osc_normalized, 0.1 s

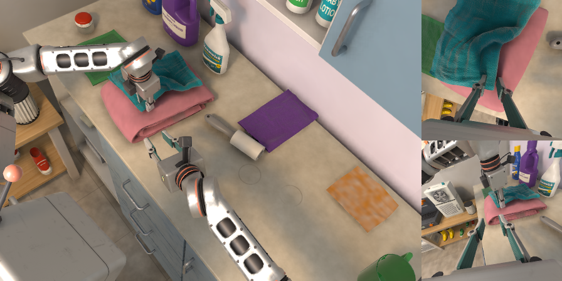R 587 200 172, 20 88 -43, 98 -22 0, 39. L 679 381 80, 14 13 -98, 3 -99 -13, 27. Camera 275 -238 1050, 41 34 -85, 73 -68 8

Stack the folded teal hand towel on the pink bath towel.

[0.000, 0.000, 0.000, 0.000, 0.000, 0.000, 0.45, 0.000, 0.003, -0.005, 0.001, -0.007, 0.000, 0.62]
